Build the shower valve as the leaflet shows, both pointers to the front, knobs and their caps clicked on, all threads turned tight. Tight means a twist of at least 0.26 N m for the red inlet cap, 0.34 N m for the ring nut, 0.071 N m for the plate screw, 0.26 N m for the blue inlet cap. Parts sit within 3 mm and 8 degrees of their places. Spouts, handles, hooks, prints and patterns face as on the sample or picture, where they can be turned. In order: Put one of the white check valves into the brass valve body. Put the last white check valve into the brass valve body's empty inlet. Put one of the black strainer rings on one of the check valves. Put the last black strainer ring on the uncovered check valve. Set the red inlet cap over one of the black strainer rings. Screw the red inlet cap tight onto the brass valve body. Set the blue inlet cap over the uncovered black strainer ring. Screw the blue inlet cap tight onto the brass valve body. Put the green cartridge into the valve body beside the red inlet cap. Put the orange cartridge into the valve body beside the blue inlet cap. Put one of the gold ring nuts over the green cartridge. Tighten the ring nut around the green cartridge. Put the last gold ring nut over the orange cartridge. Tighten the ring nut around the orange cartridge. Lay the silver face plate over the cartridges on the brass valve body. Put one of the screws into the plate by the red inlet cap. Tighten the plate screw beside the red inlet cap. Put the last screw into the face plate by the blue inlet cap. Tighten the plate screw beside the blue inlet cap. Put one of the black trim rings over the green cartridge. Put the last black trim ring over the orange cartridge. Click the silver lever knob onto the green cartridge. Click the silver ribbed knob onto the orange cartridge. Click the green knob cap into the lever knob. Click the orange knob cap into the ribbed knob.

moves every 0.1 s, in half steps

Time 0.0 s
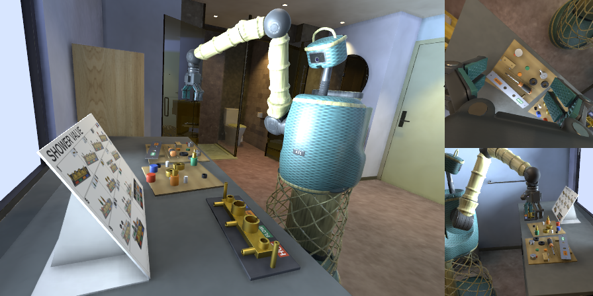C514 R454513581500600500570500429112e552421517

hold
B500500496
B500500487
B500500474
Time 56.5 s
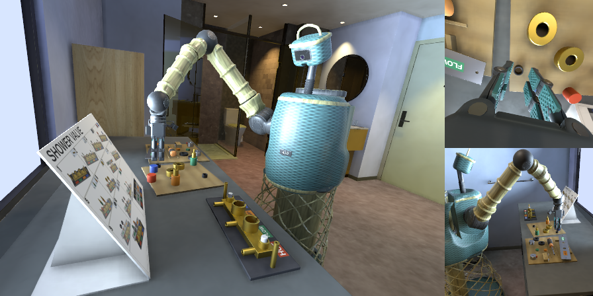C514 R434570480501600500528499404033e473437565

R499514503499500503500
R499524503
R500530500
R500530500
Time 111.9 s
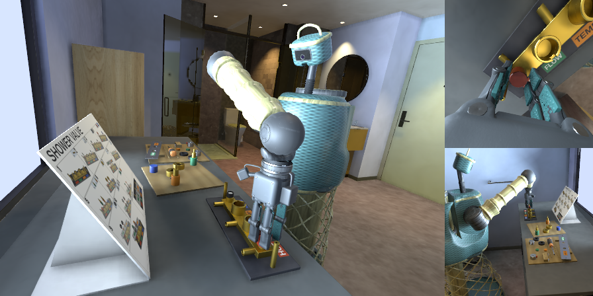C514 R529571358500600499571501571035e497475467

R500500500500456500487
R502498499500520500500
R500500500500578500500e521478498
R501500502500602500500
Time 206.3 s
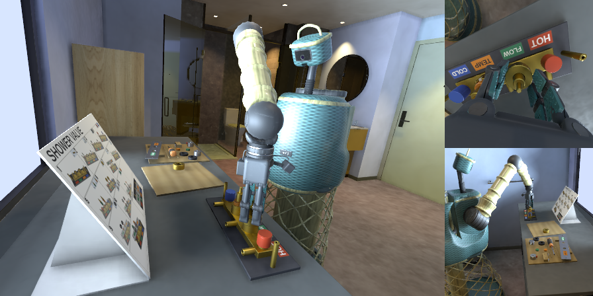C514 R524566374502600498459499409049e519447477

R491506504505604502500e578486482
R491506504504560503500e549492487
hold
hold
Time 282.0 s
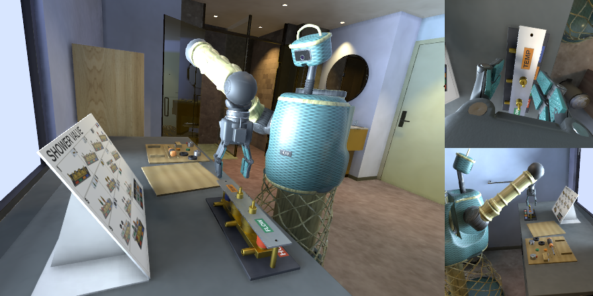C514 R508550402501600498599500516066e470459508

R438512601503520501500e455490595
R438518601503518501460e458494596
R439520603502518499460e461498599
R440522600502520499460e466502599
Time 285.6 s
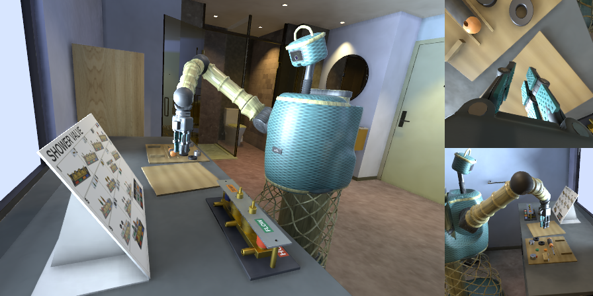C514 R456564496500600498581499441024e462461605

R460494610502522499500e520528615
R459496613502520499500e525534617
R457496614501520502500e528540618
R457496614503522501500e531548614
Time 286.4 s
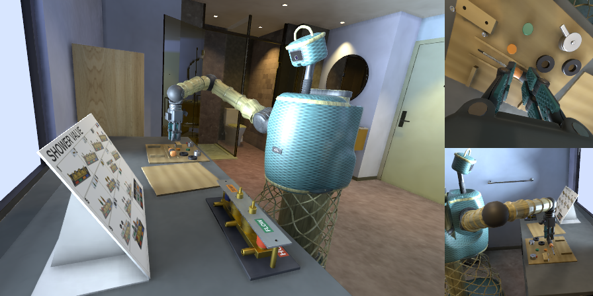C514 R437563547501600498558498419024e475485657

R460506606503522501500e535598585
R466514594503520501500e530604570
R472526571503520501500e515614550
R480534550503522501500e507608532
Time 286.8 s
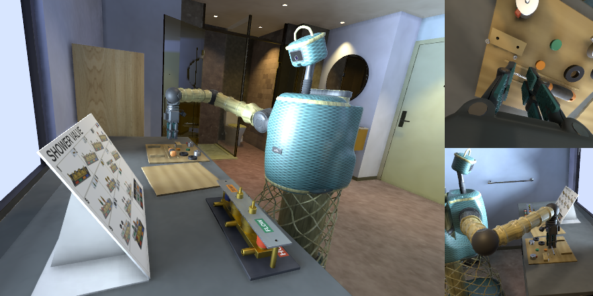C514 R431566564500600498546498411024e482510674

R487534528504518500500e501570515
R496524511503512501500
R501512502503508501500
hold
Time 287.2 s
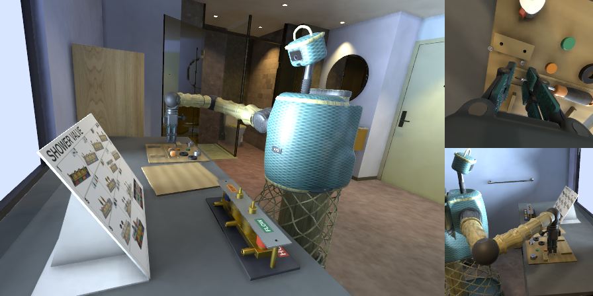C514 R429572568501600499536499407024e482520676

R501498497500500500500
hold
hold
R501508502
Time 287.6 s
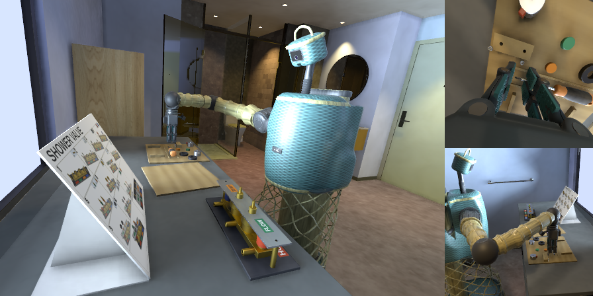C514 R429573568501600499537499407024e482521676

R504516500
R504520498e501514502
R502520499e497518499
R502516499e497516499
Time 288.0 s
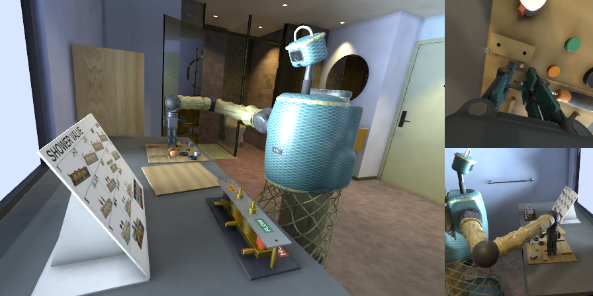C514 R429577568501600499536499407024e482524676

R502510499
hold
hold
R500498500500500500482
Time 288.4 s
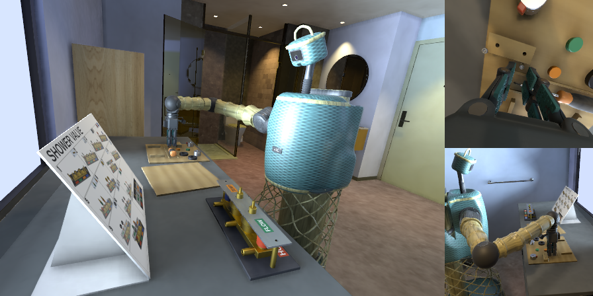C514 R430578568501600499536499407024e482525676

hold
hold
hold
hold
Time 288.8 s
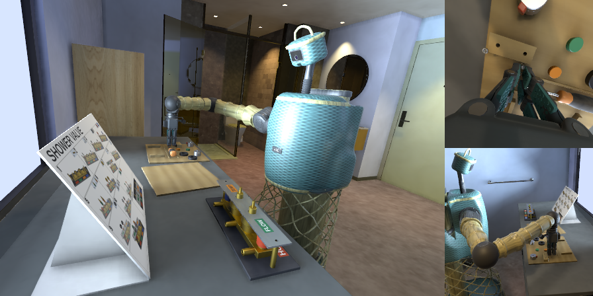C514 R429578568501600499536499407008e482525676

R501498497501500502497
hold
hold
hold
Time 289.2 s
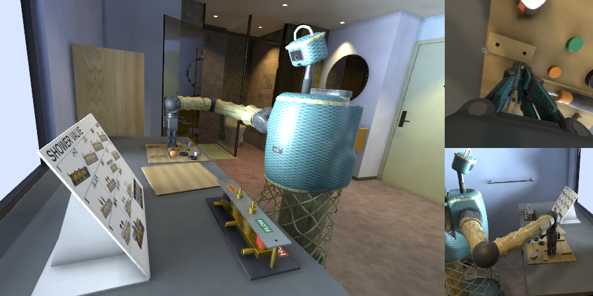C514 R429578568500600499536499407008e482524676

R500482500
R502460499500496500500e500496500
R505438491500484500500e495484494
R510426480500470500500e488466484
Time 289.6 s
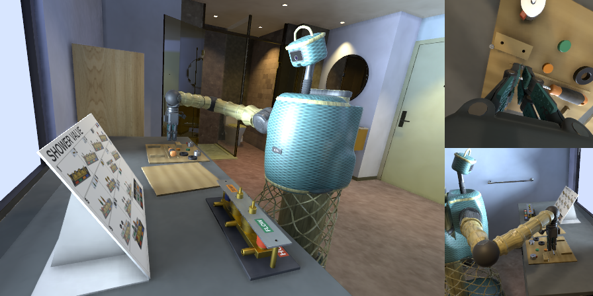C514 R430568567500600499544499410008e481523676

R523420451502456499500e479426470
R539424424502444499500
R551446400500440500500
R558472385500440500500
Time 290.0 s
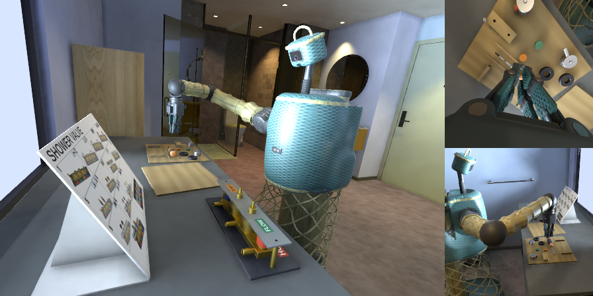C514 R437554553500600499573500432008e476503666

R561488379499438498500e459406411
R560498380499438498500e458418405
R558502381497438499500e461424397
R560500380497440499500e464432389
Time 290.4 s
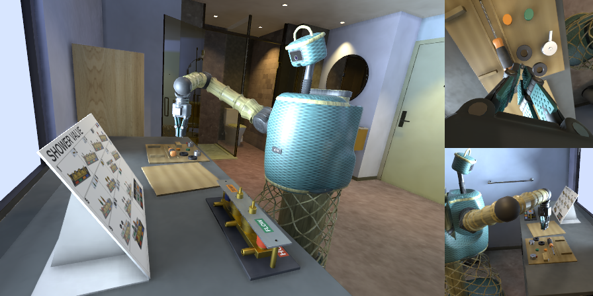C514 R451553523500600500598500478008e467482644

R561498379497440499500e465444386
R560498380497438499500e467454381
R558498381497438499500e472460378
R557498379497440499500e475468374
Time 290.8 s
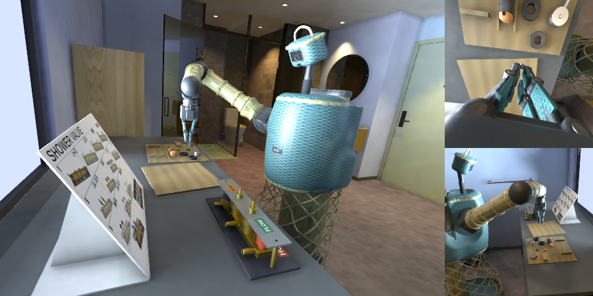C514 R464552496500600500597500525008e460470617

R559498378499440498500e477476375
R560500380499438498500e481484374
R558500381497440499500e486490375
R557498379497440499500e492496373
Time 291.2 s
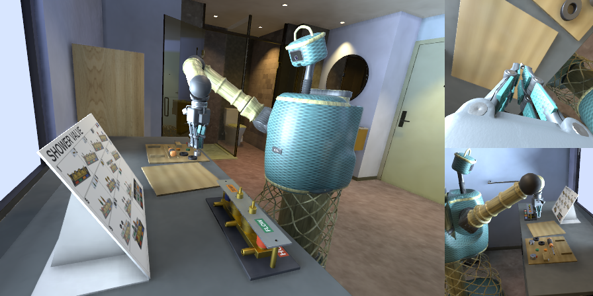C514 R477551470500600500576500565008e457466588

R557498379497438499500e496502373
R559498378497438499500
R560498380497440499500
R558498381497440499500
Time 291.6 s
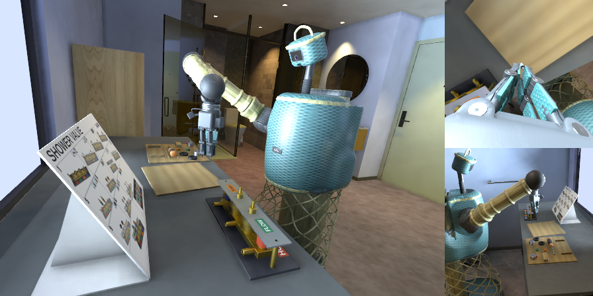C514 R491550444501600500538500592008e458466559

R555498380497440499500
R556498377497438499500e525524377
R557498379498440501500e527532380
R557498379498440501500e532536382
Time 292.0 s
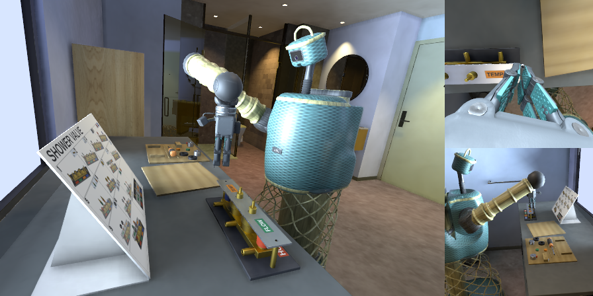C514 R502550421501600500498500600008e464470532

R559498378497438499500e539536383
R559498378497438499500e547538386
R557498379496440502500e553540390
R557498379496440502500e560542391
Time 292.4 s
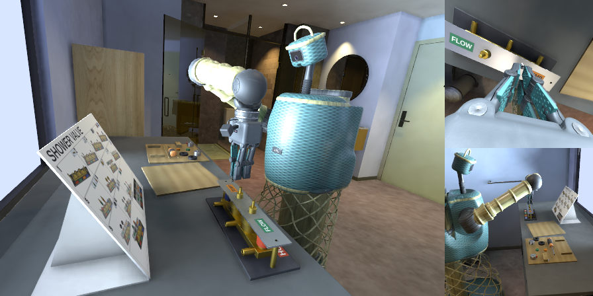C514 R515549394501600500453500588008e474479506

R556498377498440501500e570542393
R557500379497440499500e580544395
R552508388496440500500e580546404
R546516398496438502500e578554413
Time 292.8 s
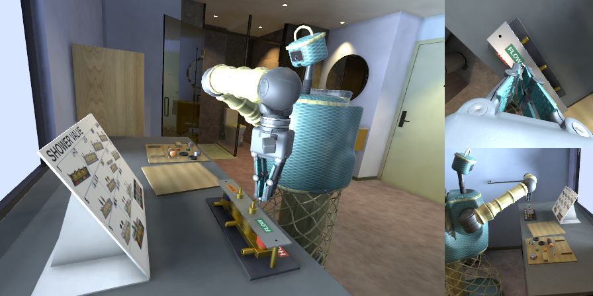C514 R529550366501600500415501553008e492488483

R535528421496438502500e558560432
R524536444496442502500e539554452
R509534469496452502500e520538473
R503526488498462501500
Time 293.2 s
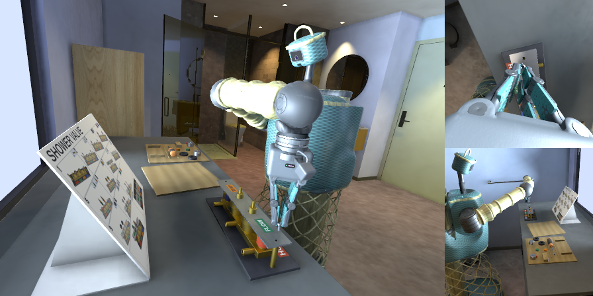C514 R534557355501600500401501515008e502500471

R498514496498478501500
R497506499
hold
hold
hold
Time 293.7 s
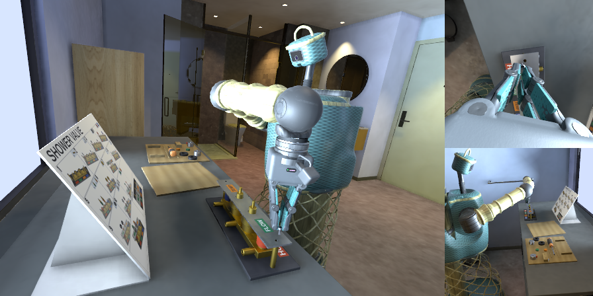C514 R533558355500600499400500509008e502501471

R498500496
R495500494500502500500
R494502492
R494504492
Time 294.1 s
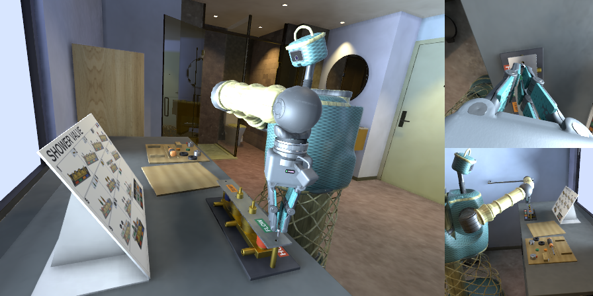C514 R532559353500600499400501510008e503501470

R496506495
R497508499
R500510500
R500510500
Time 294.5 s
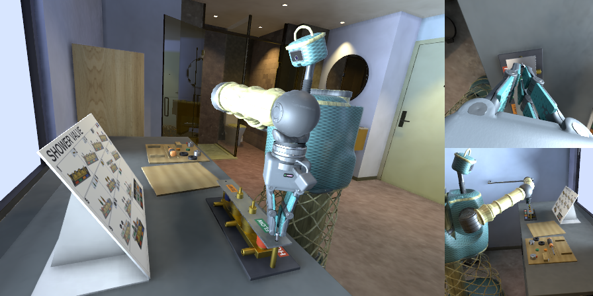C514 R532560353500600499400501510008e503502470

R500508500
R500508500
R500512500
R500500500
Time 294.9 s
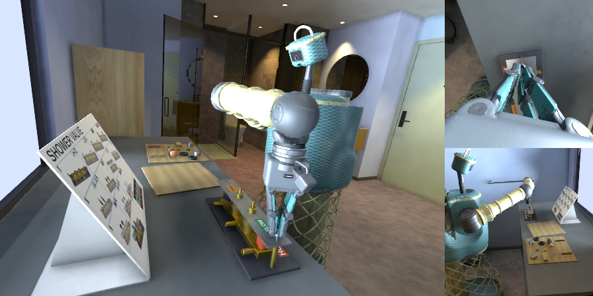C514 R532561353500600498400501510008e503503470

hold
hold
hold
hold
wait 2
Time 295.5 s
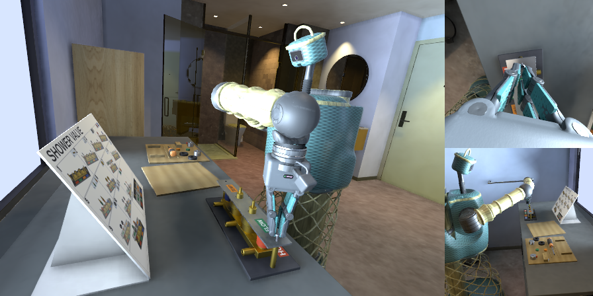C514 R532561353500600499400500510008e503502470

R499498503502500499500
R500498504
hold
hold
R500502500
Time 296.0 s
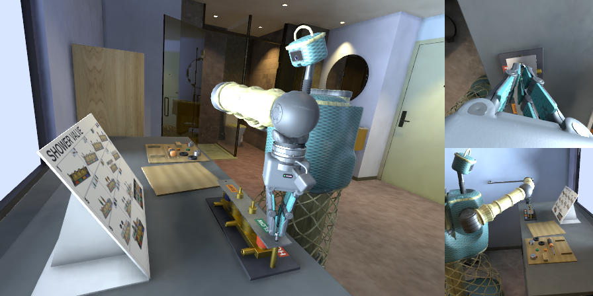C514 R532561353501600500400501510008e503502470

R500504500
R500508500
R500508500
R501508502
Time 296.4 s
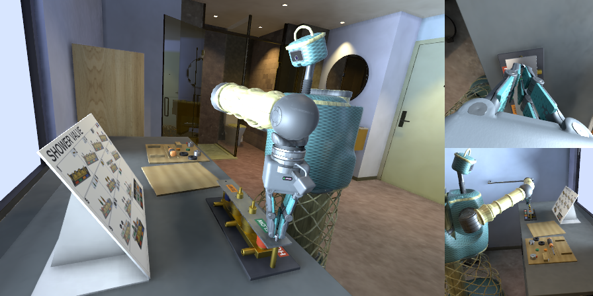C514 R532562353501600500400501510008e503503470

R501510502
R500512500
R498510501
R500500500
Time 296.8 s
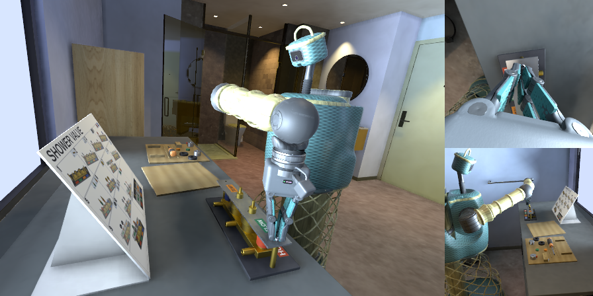C514 R532564353501600499400501510008e503503469

R498498501
hold
hold
hold
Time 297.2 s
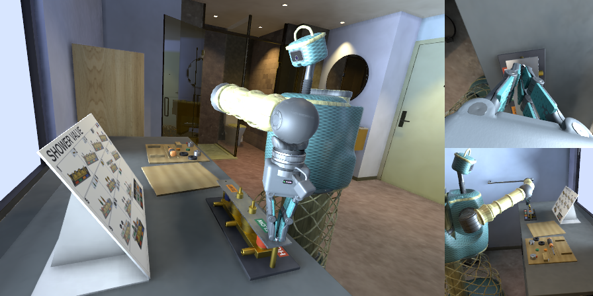C514 R532564353501600500400501510008e503503469

hold
hold
Re493520499
Re489536496
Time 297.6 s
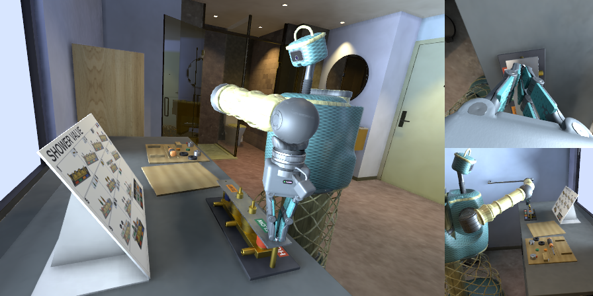C514 R532564353501600500400501510008e502505469

Re489542496
R498496501e491544495
Re492546497
R500496500499508498500e495534498
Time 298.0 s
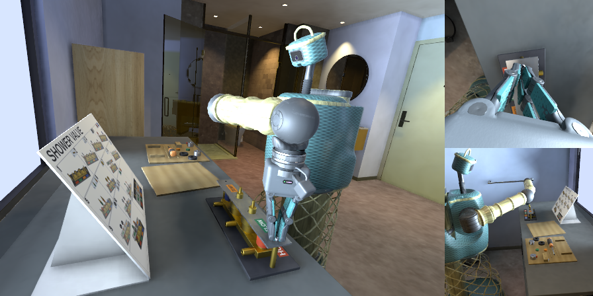C514 R532564353501600500400501510008e500515468

R502496499499522498500e499512498
R504496500500538500500
R508498498500556500500e504496498
R509498496500574500500e504500500
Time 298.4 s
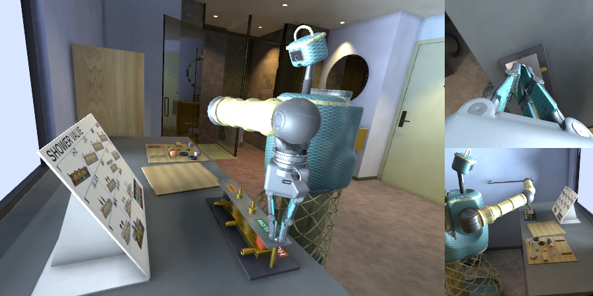C514 R534564353501600500407501536008e501516468

R512498492500590500500e511498495
R510498488500602500500e515482495
R506498486500606500500e519478493
R504500485501606502500e523486489
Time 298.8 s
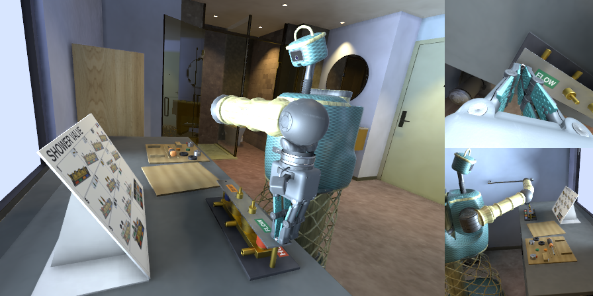C514 R536564351502600499446502584008e504514466

R500500482501608502500e522492491
R497498484500600500500e519500489
R494498492500564500500e508506494
hold
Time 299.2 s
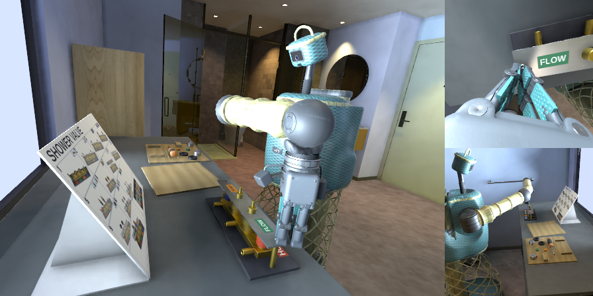C514 R537564347502600499519501598008e508514464

hold
R495498504501502502500
hold
hold
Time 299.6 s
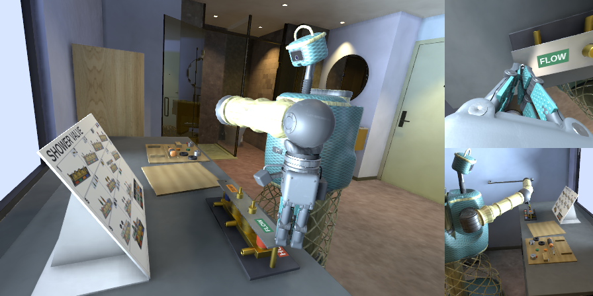C514 R537564347502600499521501598008e508514464

R495498498501480502507
R495498498501476502500
hold
hold
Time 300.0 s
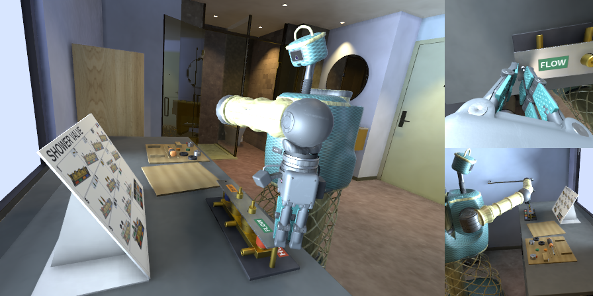C514 R536564347501600499510501599015e509514464

hold
R504500498
hold
R500500500
